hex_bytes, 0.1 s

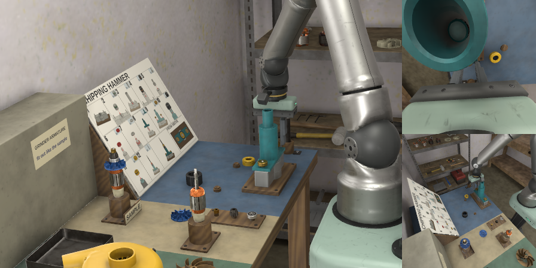R 162 671 1719, 0 100 0, -93 0 36, 28. Camera 757, -2 35 94, 100 7 0

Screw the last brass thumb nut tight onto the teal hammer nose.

8A98097FE800800800BFC
